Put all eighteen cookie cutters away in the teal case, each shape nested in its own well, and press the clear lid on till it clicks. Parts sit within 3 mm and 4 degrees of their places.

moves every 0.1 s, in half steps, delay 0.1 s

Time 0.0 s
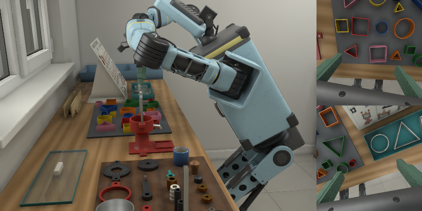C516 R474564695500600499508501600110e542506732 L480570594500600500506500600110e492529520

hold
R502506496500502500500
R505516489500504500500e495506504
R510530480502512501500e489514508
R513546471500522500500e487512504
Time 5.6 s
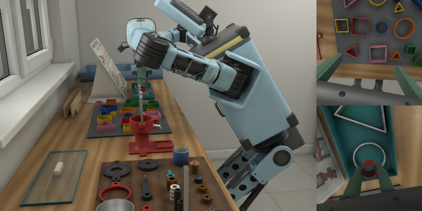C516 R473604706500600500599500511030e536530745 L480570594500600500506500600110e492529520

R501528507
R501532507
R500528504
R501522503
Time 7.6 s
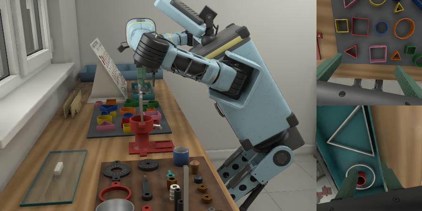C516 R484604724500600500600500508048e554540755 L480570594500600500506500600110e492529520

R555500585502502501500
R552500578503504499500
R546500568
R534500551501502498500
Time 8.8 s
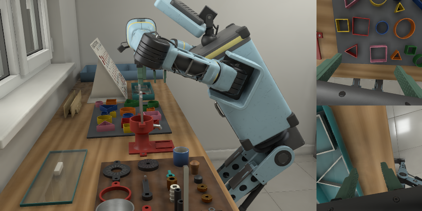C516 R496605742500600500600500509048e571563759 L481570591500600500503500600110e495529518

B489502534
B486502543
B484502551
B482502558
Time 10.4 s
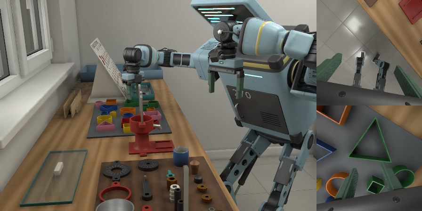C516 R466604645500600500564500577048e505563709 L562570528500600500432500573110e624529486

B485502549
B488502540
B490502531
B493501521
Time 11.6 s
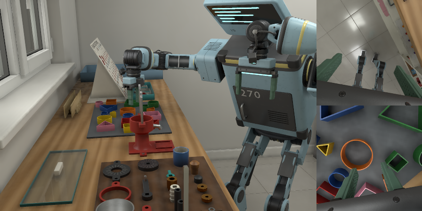C516 R466604628500600500552500585048e499565696 L581570524500600500422500562110e648529492

R435494552
R422494564500504500500
R417492570
R414492571502504501500
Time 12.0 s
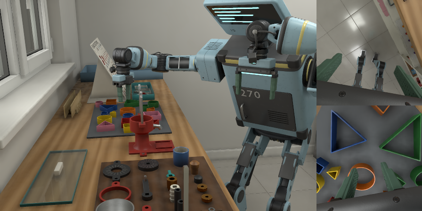C516 R450603641500600499554500584048e500567697 L581570524500600500422500562110e648529492

R415492569502504501500
R415492569501504503500
R415492569
R419492566502502501500
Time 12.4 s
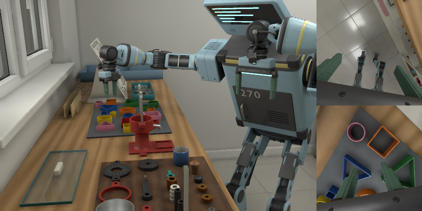C516 R430601658500600500557500582048e497560694 L581570524500600500422500562110e649529492

R427494559500504500500
R447502538
R468510522
R486508509
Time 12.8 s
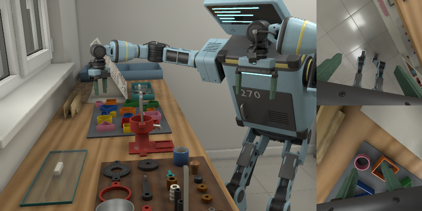C516 R420602666501600499558500581048e494550688 L581570524500600500422500562110e648529492

R495502502
R498500499
hold
hold
R499506493
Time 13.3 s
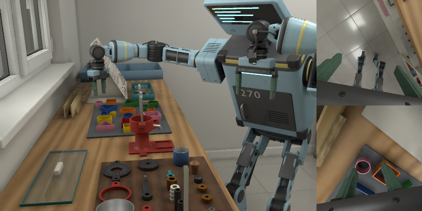C516 R420602666500600500558500582048e494550687 L581570524500600500422500562110e648529492

R499514484
R497524476
R496532473
R498534483
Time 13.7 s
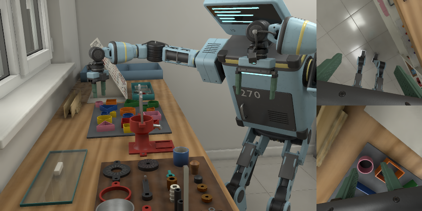C516 R419606662500600500558500581048e493549685 L581570524500600500422500562110e648529492

R500530496
R500526500500500500500
R500520500
R500510500
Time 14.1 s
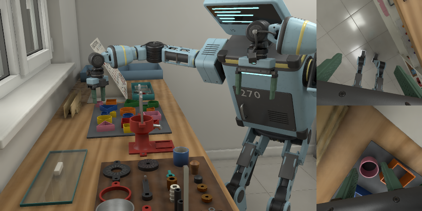C516 R419612661500600500558500582048e492550684 L581570524500600500422500562110e648529492

hold
hold
hold
R500500500500500500487
hold
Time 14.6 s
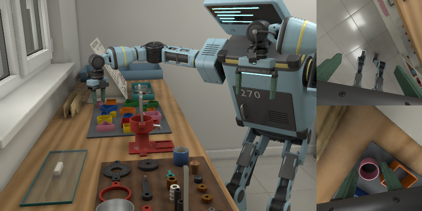C516 R419613661500600500558500582046e492550684 L581570524500600500422500562110e648529492

hold
hold
R500494500500500500494
R500480500
R503462499
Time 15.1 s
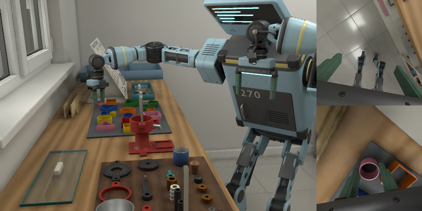C516 R419611661500600500558500582039e492550685 L581570524500600500422500562110e648529492

R509442500
R529444506500506500500
R555462510500516500500
R580482514501524498500e534608560
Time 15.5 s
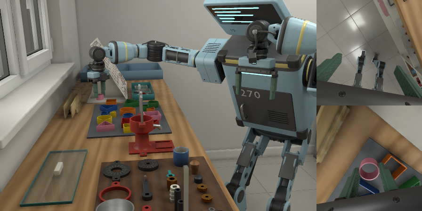C516 R426601662499600500562501578039e496555692 L581570524500600500422500562110e648529492

R595492517501532498500e539626547
R588498521501532498500e542598537
R570500520501526498500e538544535
R553498518501520498500e536504539
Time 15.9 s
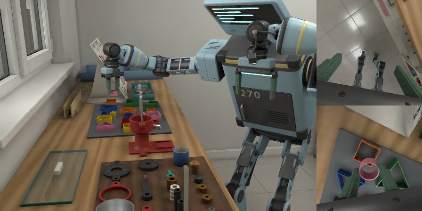C516 R442599665499600499576501565039e504575701 L581570524500600500422500562110e649529492

R548500520501518498500e534496538
R552500527501520498500e539502538
R562498541501526498500e554500548
R570496556500532500500e568498555
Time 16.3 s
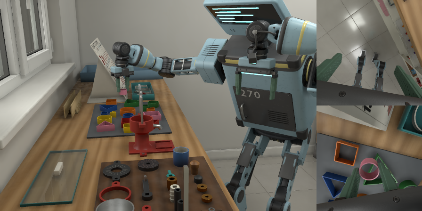C516 R455599672500600500587500550039e514575710 L581570524500600500422500562110e648529492

R568496573498534499500e577498555
R561500583498536499500e580496550
R552508592501536498500e584486547
R544512594501536498500e585470544
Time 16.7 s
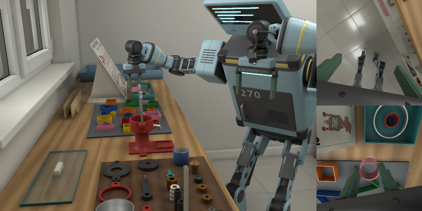C516 R467598687499600500596501528039e532574722 L581570524500600500422500562110e648530492

R535516590498530499500e580458537
R526518576500522500500e563466526
R516522548e538488513
R506524523500504500500e520502506
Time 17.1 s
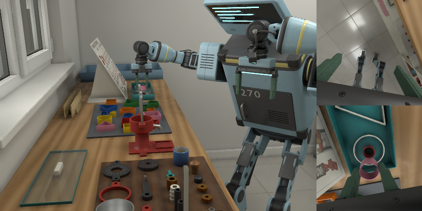C516 R474602705500600500600500508039e545568728 L581570524500600500422500562110e649529492

hold
R499504502
R500500500
hold
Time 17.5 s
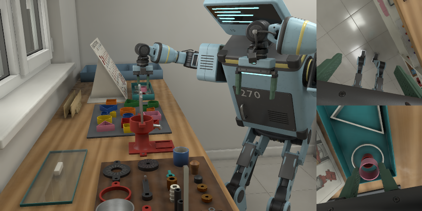C516 R475604706500600500600500508039e546568728 L581570524500600500422500562110e648529492

R500502500
R495508504
R492514507
R495516504
R499518502
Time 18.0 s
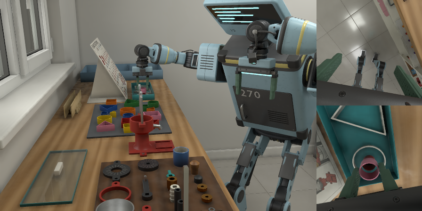C516 R474607707500600500600500508039e546569728 L581570524500600500422500562110e648529492

R500518500
R500518500
R500518500
R500518500
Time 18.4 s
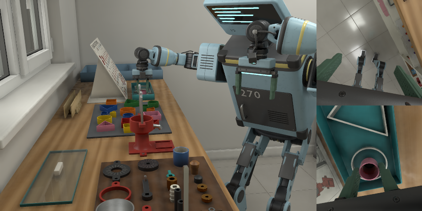C516 R474611707500600500600500508039e547570728 L581570524500600500422500562110e648529492

R500516500
R500514500
hold
hold
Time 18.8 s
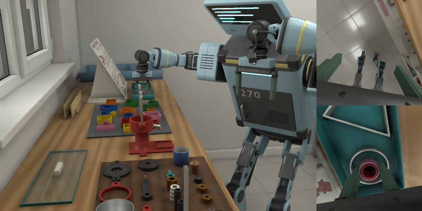C516 R474614707500600500600500508039e547571728 L581570524500600500422500562110e648529492

R500502500500500500510
R500502500500500500507
hold
R500492500
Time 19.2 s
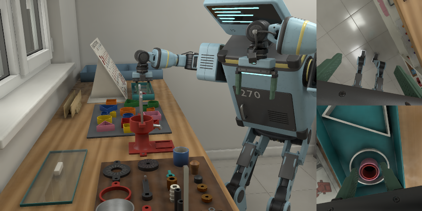C516 R474614707500600500600500508046e547571728 L581570524500600500422500562110e648529492

R500480500
R499466493
R498454483500500500514
R496462460500496500500
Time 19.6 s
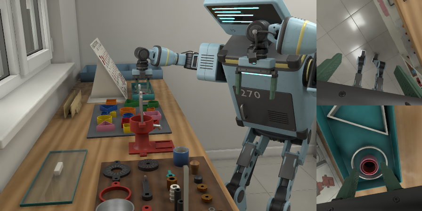C516 R474607706500600500600500508051e545569727 L581570524500600500422500562110e648529492

R492482433500492500500
R488494413500488500500
R488498401500486500500e447486484
R489500395500486500500
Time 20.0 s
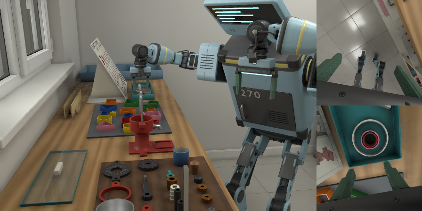C516 R471604688500600500599500516060e536568725 L581570524500600500422500562110e648530492

R489500395500484500500
R487498394500484500500
R486500396500486500500
R486500396500484500500
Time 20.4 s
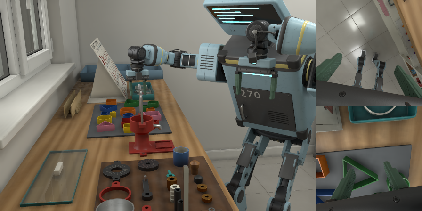C516 R468604665500600501596500527060e522565717 L581570524500600500422500562110e648530492

R488500397498484499500
R488498397498486499500
R486498396500486500500
R487500394500484500500
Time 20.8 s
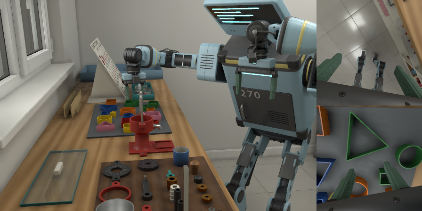C516 R465604642500600501593500538060e506562705 L581570524500600500422500562110e648530492

R489500395498484499500
R488498397497484501500
R486498396499484502500
R488500401500486500500
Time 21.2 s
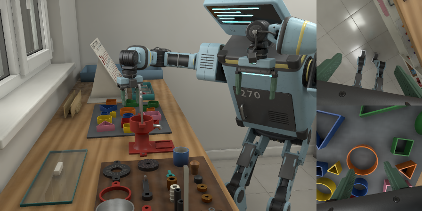C516 R462604619500600500587500549060e494558688 L581570524500600500422500562110e648530492

R488500409500490500500
R491504430499494502500
R496510460
R499512484
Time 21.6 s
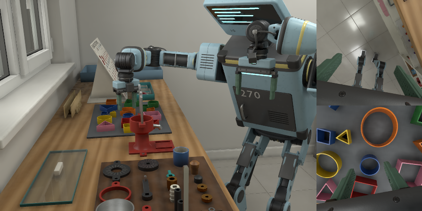C516 R461605604500600501585500553060e488555676 L581570524500600500422500562110e648530492

R498506495
hold
R500500500
hold
R502506501
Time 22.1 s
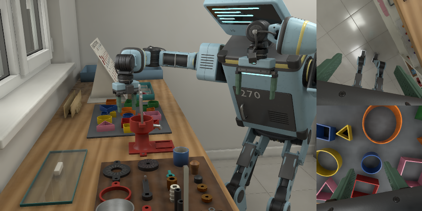C516 R461606603499600500585500553060e488555675 L581570524500600500422500562110e648530492

R504512505
R506518505
R504524505
R502524501
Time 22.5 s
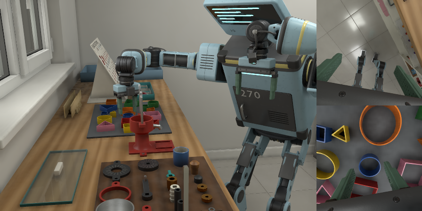C516 R461610604499600500585500553060e488556676 L581570524500600500422500562110e648530492

R500520500
R500514500
hold
hold
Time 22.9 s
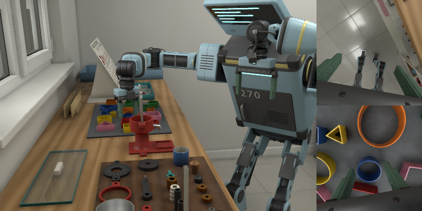C516 R461613604499600500585500553060e488557676 L581570524500600500422500562110e648530492

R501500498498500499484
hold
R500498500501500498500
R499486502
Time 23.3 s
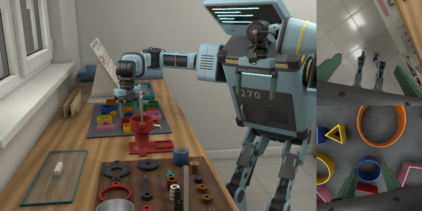C516 R462613604500600500585500553047e488557676 L581570524500600500422500562110e648530492

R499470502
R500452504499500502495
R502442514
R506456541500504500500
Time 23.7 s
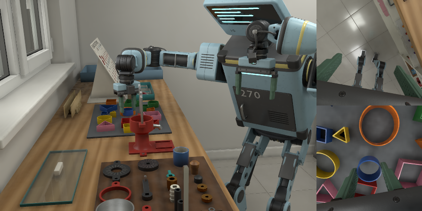C516 R462603606500600500585500553048e489555677 L581570524500600500422500562110e648530492

R508478567501508498500
R510494590501512498506
R511500602500514500505
R511500609502516501500
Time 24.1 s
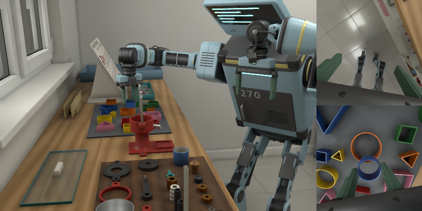C516 R464601624500600499589500546047e496559692 L581570524500600500422500562110e648530492

R512500607502514501500
R512500607501514498500
R513500610501516498500e564528564
R513500610500516500500
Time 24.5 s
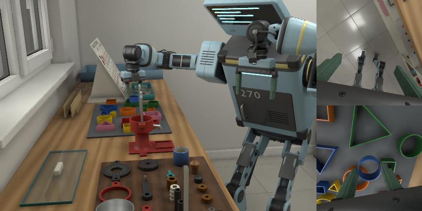C516 R467600648500600499593500536047e510566708 L581570524500600500422500562110e648530492

R512500607502516501500e567518553
R512500607502516501500e571510550
R511502609501516498500e571500546
R511500609501516498500e569494540
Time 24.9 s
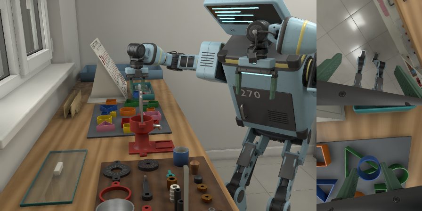C516 R469601671500600500597500524047e525569719 L581570524500600500422500562110e649529492

R512498607500514500500e568494535
R512500607500514500500e562502528
R513500606502516501500
R511504598502512501500
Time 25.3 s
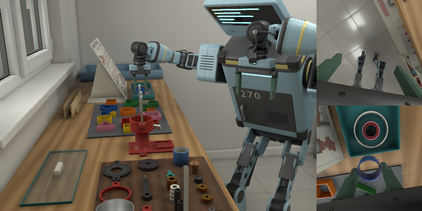C516 R473600698500600500599500512047e539569725 L581570524500600500422500562110e648530492

R508508581500508500500
R504516549
R502522523
R501516507
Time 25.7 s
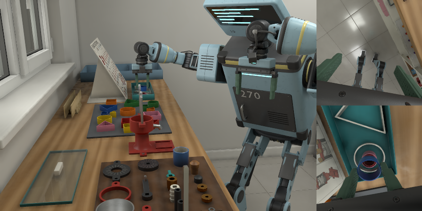C516 R474604707500600499600500509047e545570727 L581570524500600500422500562110e648530492

hold
hold
hold
R500506500503500499500
R500512500504500500500
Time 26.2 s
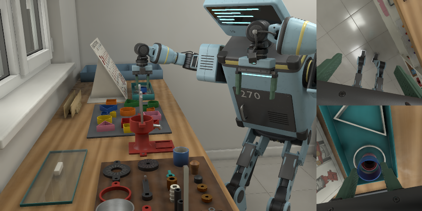C516 R474605707500600500600500509047e545570727 L581570524500600500422500562110e648530492

R498518499
R500520500
R500522500
R500522500
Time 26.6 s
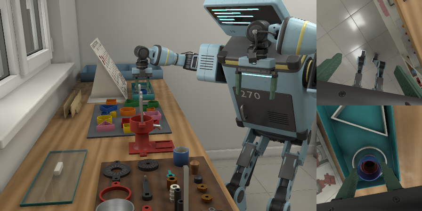C516 R474609707500600502600500509047e546571727 L581570524500600500422500562110e648530492

R501520498
R500518500
hold
hold
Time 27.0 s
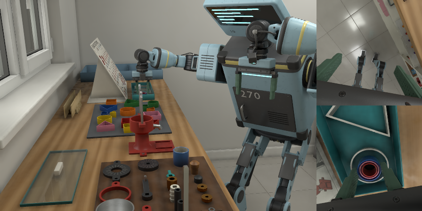C516 R474613707500600502600500509047e546572727 L581570524500600500422500562110e648530492

hold
R500502500500500500510
R500502500500500500508
hold
hold
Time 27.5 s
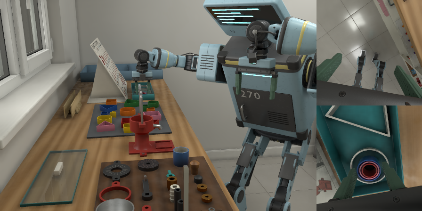C516 R474613707500600502600500509055e546573727 L581570524500600500422500562110e648530492

R500492500
R501482498
R501472494
R505462487500498500500
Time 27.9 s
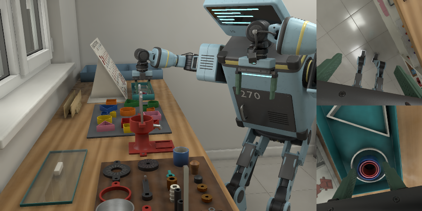C516 R474610707500600502600500509055e546572727 L581570524500600500422500562110e648530492

R509464469500494500513
R518480444500490500500
R524494422500486500500
R528498411500482500500
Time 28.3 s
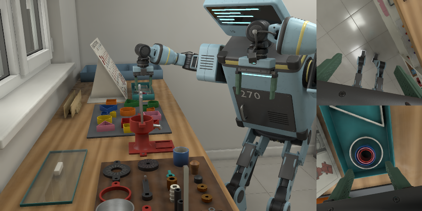C516 R477604698499600502599500515068e544572727 L581570524500600500422500562110e648530492

R529498405498480499500e479494496
R530498403498482499500
R531498406498482499500
R530498403498480499500
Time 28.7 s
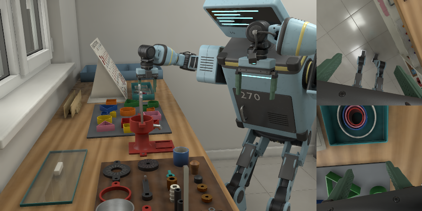C516 R483604677499600501596500529068e537571725 L581570524500600500422500562110e648531492

R529500409499482497500
R526500419498484499500
R519504436498488499500
R511510461
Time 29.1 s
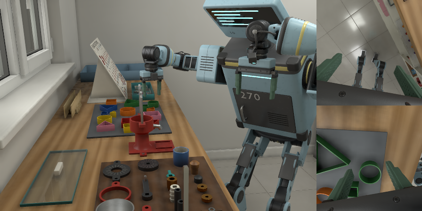C516 R489604657500600501591500541068e527569720 L581570524500600500422500562110e648531492

R506512480
hold
hold
hold
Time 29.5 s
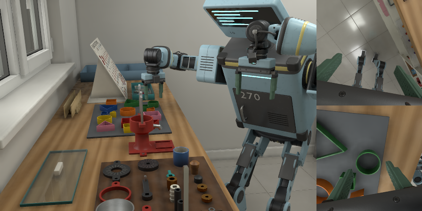C516 R490606655500600501591500542068e526569720 L581570524500600500422500562110e648531492

hold
R496508503e507488504 Le504494497
R495516504
R496524503
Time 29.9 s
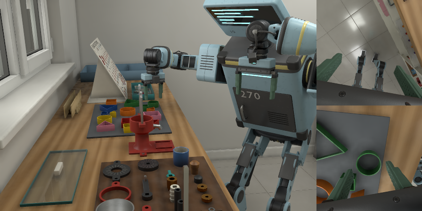C516 R489607655500600500591500542068e527567720 L581570524500600500422500562110e648530492

R499526502
R500522500
R500518500
R500510500
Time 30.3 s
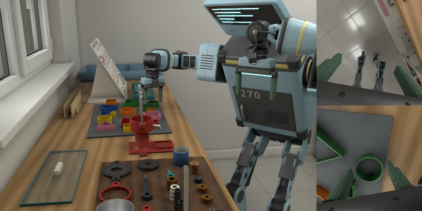C516 R489612655500600501591500542068e527568721 L581570524500600500422500562110e648530492

hold
R500500500
hold
R500500500498500499484
hold
